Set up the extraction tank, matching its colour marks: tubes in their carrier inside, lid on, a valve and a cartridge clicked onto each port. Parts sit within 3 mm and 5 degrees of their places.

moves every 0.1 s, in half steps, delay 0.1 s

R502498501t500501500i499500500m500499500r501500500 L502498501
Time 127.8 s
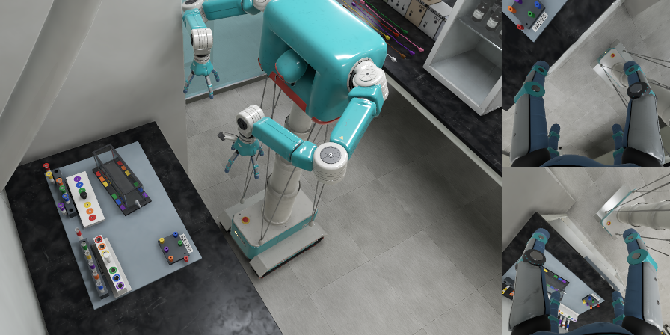C551 R477776571501600501557500418126t500427623i572500623m500572623r428500623e465740639 L521781482500600500443500582126t500573623i573500623m500427623r427500623e578721437

R502496501t500509500i491500500m500491500r509500500
R502494501t500512500i488500500m500488500r512500500e495488503
Rt500511500i489500500m500489500r511500500e495486503
Rt500508499i490500499m500490499r510500499
Rt500506500i490500500m500490500r510500500
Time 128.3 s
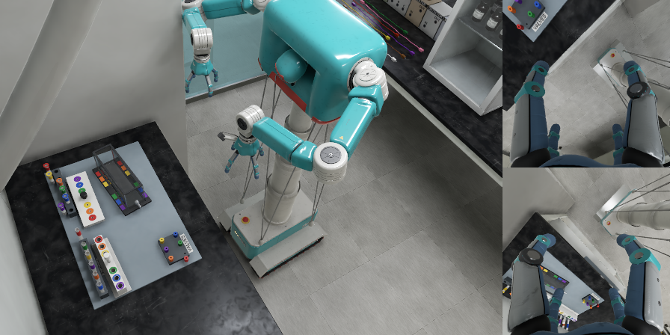C551 R477776571501600501557500418109t500438623i561500624m500561624r439500624e465738639 L521781482500600500443500582126t500573623i573500623m500427623r427500623e578721437

Rt500505500i489500500m500489500r511500500
Rt500506500i488500500m500488500r512500500
Rt500507500i489500500m500489500r511500500
R501496503t500508500i489500500m500489500r511500500
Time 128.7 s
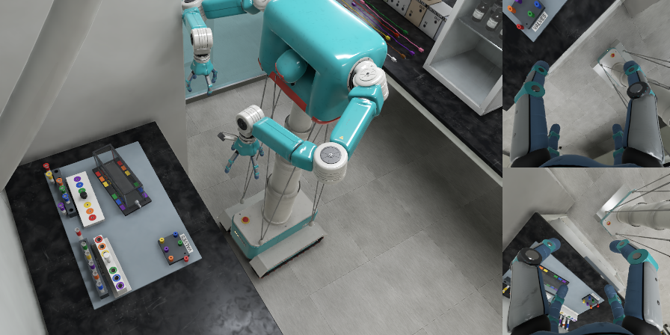C551 R477776571501600501557500418091t500445623i550500623m500550623r450500623e465738639 L521781482500600500443500582126t500573623i573500623m500427623r427500623e578721437

R503494503t500508500i488500500m500488500r512500500
Rt500508500i488500500m500488500r512500500
Rt500508500i488500500m500488500r512500500
Rt500511500i487500500m500487500r513500500
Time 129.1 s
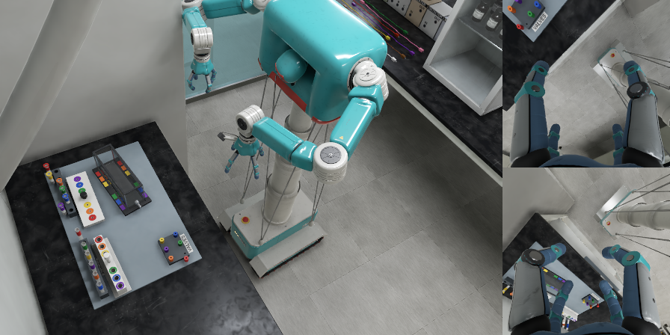C551 R477775571501600501557500418069t500455623i537500624m500537624r463500624e465738640 L521781482500600500443500582126t500573623i573500623m500427623r427500623e578721437

Rt500512500i488500500m500488500r512500500
Rt500512500i494500500m500494500r506500500
Rt500513500i495500500m500495500r505500500
Rt500503499i495500498m500495498r505500498
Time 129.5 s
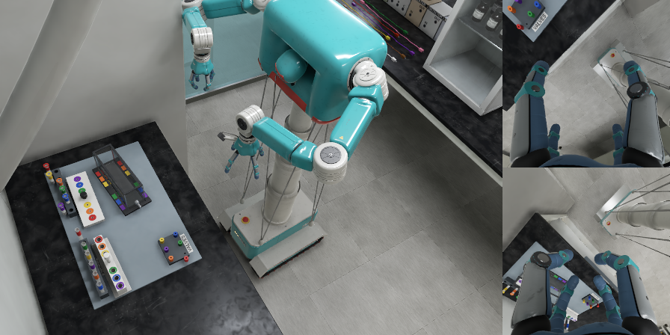C551 R477775571501600501557500418043t500468623i524500624m500524624r476500624e465738640 L521781482500600500443500582126t500573623i573500623m500427623r427500623e578721437

Rt500509496i483500493m500483493r517500493
Rt500503499i498500499m500498499r502500499
Rt500509498i491500497m500491497r509500497
Rt500498502i508500503m500508503r492500503
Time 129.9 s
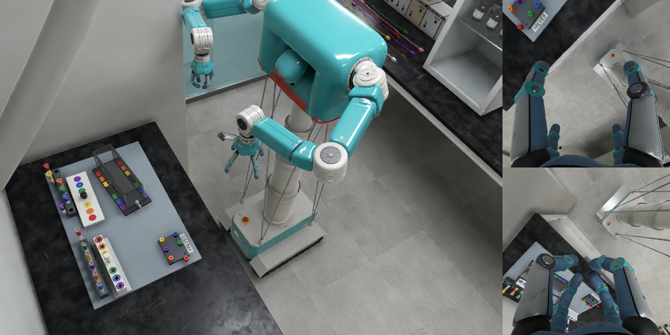C551 R477775571501600501557500418024t500477621i515500620m500515620r485500620e465738640 L521781482500600500443500582126t500573623i573500623m500427623r427500623e578721437

Rt500499501i501500501m500501501r499500501
Rt500499502i507500503m500507503r493500503
Rt500501501
hold
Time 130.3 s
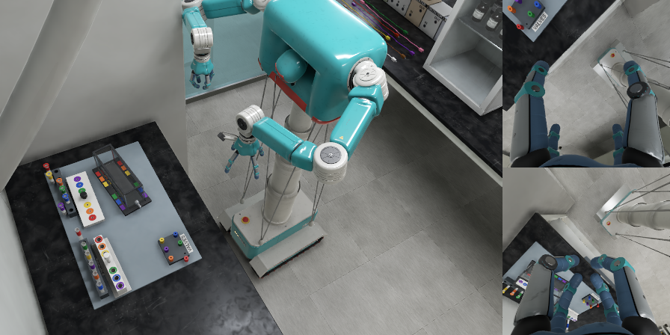C551 R477775571501600501557500418027t500477623i518500622m500518622r482500622e465738640 L521781482500600500443500582126t500573623i573500623m500427623r427500623e578721437

hold
Ri501500500m500501500r499500500
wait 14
R501498498497502501500
R494502492491510503500
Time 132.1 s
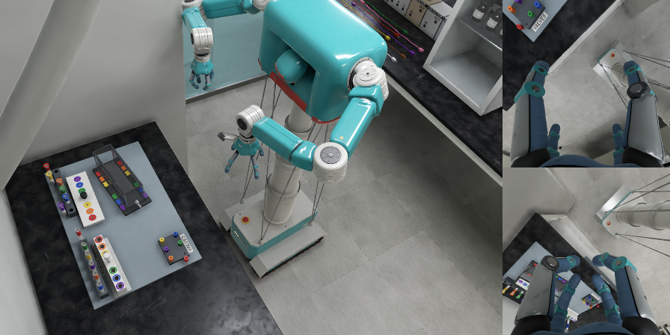C551 R477775571500600500557500418030t500478623i522500623m500522623r478500623e465738640 L521781482500600500443500582126t500573623i573500623m500427623r427500623e578721437

R489506484480518504500
R479506474470528507500
R471504467461536508500
R459498465452542511500
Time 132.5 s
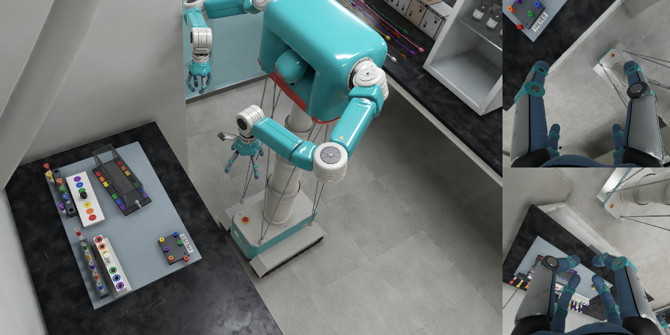C551 R472777565494598481540485410030t500478623i522500623m500522623r478500623e468742645 L521781482500600500443500582126t500573623i573500623m500427623r427500623e578721437

R448488468445546513500
R437474473438546515500e538518555
R432462482435544518500e543516561
R433448492434540522500e549516563
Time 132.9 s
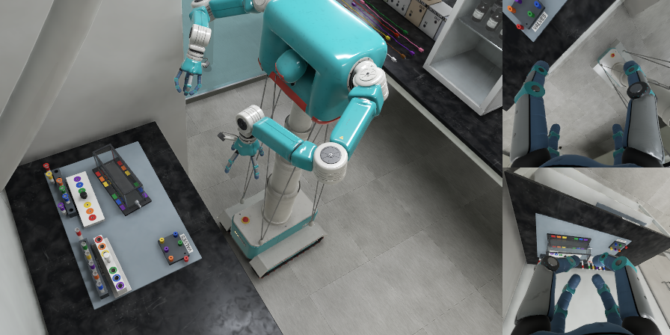C551 R460773558474583451516453413030t500478623i522500623m500522623r478500623e474745653 L521781482500600500443500582126t500573623i573500623m500427623r427500623e578721437

R439436505433534524500e551514561
R453426516437524525500e553508562
R466422525443514525500e552504558
R482424528449506525500e552500553
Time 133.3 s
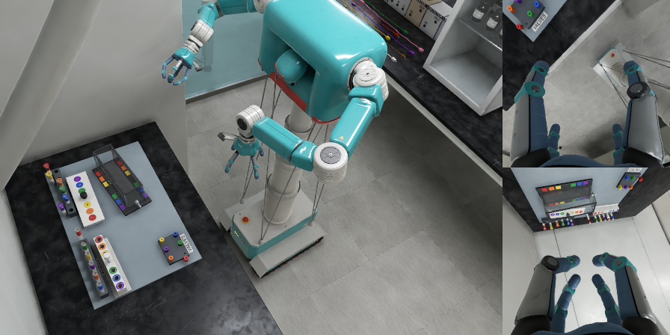C551 R447759559449547428510420441030t500478623i522500623m500522623r478500623e484748666 L521781482500600500443500582126t500573623i573500623m500427623r427500623e578721437

R499432527456500525500e549498548
R511438525465494522500e542494539
R518450523475490519500e537494534
R520462517482490517500e531494527
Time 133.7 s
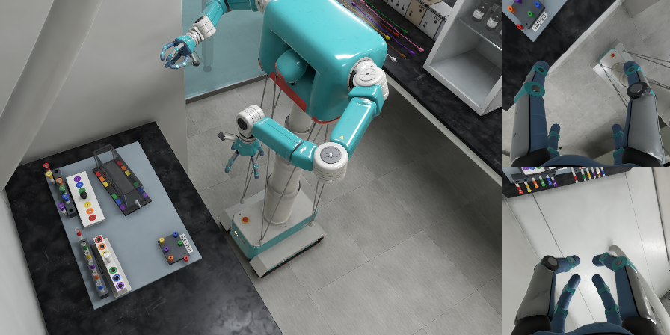C551 R448743565446513417527409469030t500478623i522500623m500522623r478500623e496746678 L521781482500600500443500582126t500573623i573500623m500427623r427500623e578721437

R519472513487492513500e523496518
R514482509491494508500e515498511
R507492504e507500504
Re502502501
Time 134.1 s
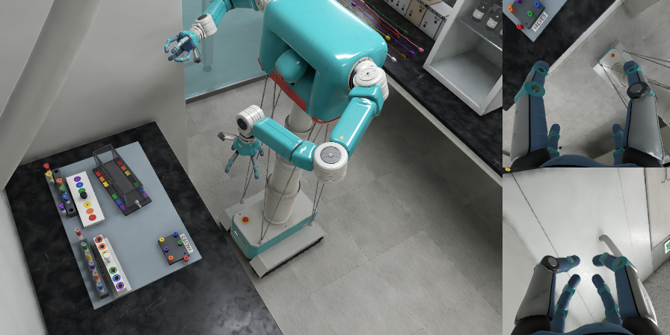C551 R451740567449503414534409476030t500478623i522500623m500522623r478500623e499745681 L521782482500600500443500582126t500573623i573500623m500427623r427500623e578721437

hold
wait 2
R502496501e505510497
Re513526492
Re520538485
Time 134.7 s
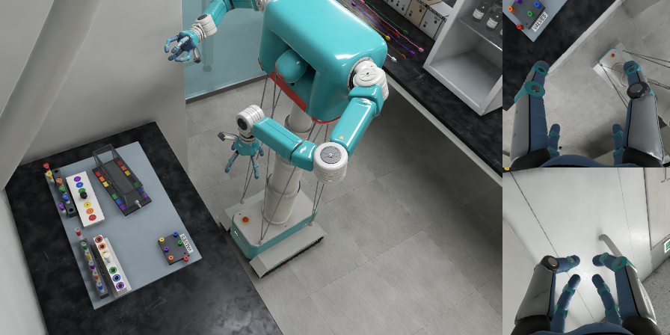C551 R451739567449503414534409476030t500478623i522500623m500522623r478500623e500747681 L521781482500600500443500582126t500573623i573500623m500427623r427500623e578721437

Re523544482
Re523544480
R500496500e525544477
Re526546473
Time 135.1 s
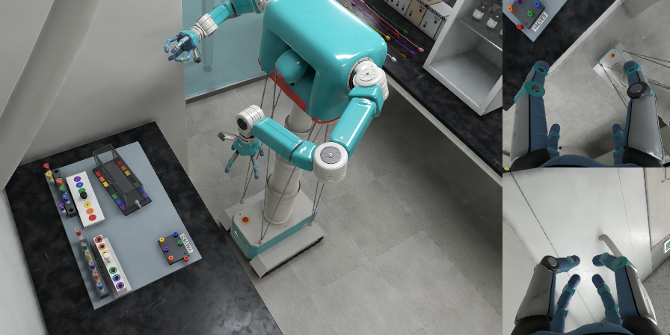C551 R451739567449504414534409476030t500478623i522500623m500522623r478500623e505757676 L521781482500600500443500582126t500573623i573500623m500427623r427500623e578721437

Re530550468
Re532552462
Re534554456
Re534556448
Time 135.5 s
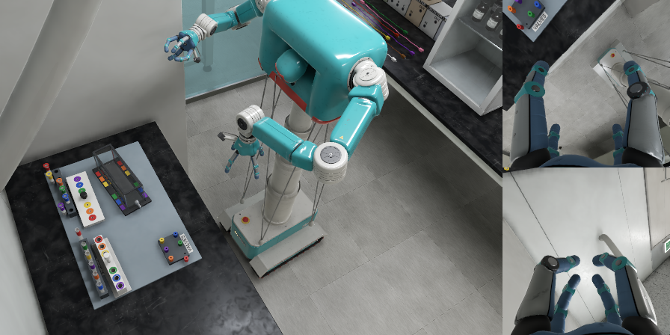C551 R451739567450504414534409476030t500478623i522500623m500522623r478500623e510765671 L521781482500600500443500582126t500573623i573500623m500427623r427500623e578721437

Re537556439
R499496502e539556427
Re540552418
R502498501500502500500e536544417
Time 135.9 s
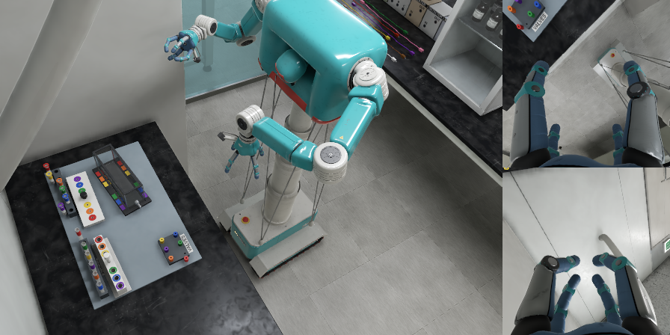C551 R451739567450503414534409477030t500478623i522500623m500522623r478500623e518777658 L521781482500600500443500582126t500573623i573500623m500427623r427500623e578721437

Re522526446
hold
hold
hold
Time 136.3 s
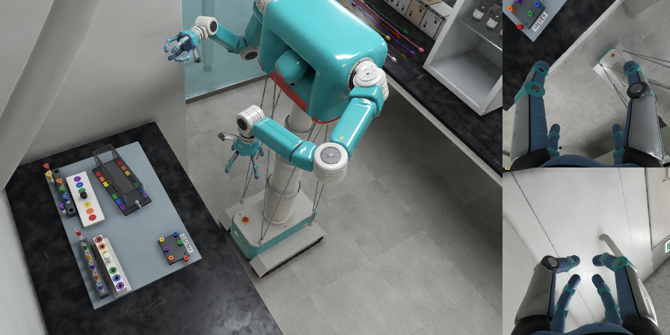C551 R451739567449504414534409476030t500478623i522500623m500522623r478500623e523783646 L521781482500600500443500582126t500573623i573500623m500427623r427500623e578721437

hold
B500500501
B501500505
B503500513
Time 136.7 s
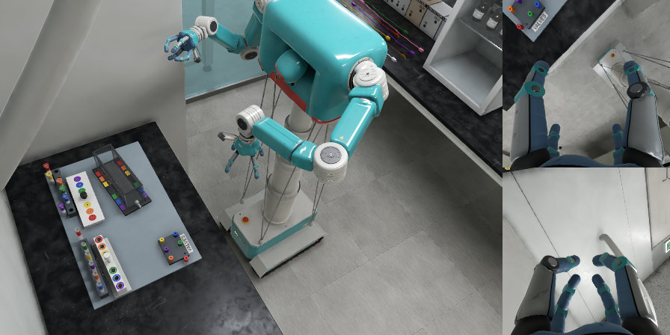C551 R451739566449503414534409476030t500478623i522500623m500522623r478500623e522783646 L521781482500600500443500582126t500573623i573500623m500427623r427500623e578721437

B505500522
R501496498 L503496499 B507501529
B509502534
B510503539
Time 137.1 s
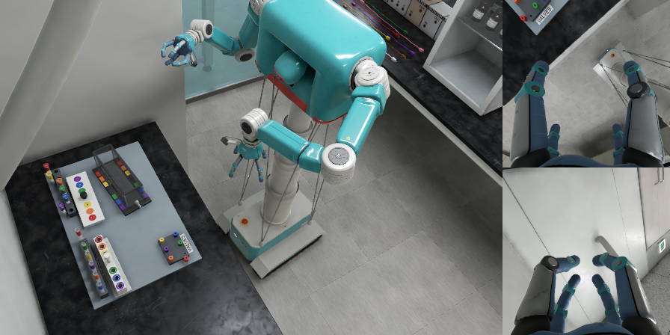C551 R449739555456503410536409479030t500478623i522500623m500522623r478500623e513783640 L526781476500600500436500577126t500573623i573500623m500427623r427500623e586721436

B511503545
B513505549
L502498501 B515506551
B516507553
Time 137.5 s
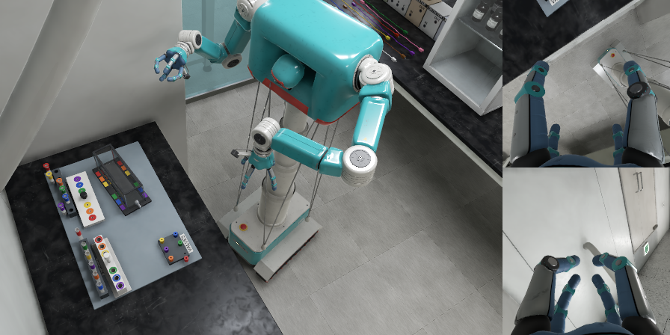C551 R447739530472503404539409485030t500478623i522500623m500522623r478500623e497783625 L537781466500600500424500565126t500573623i573500623m500427623r427500623e602721436

R501498498 B517509555
B519510559
R501498498 B520512558
B521514559
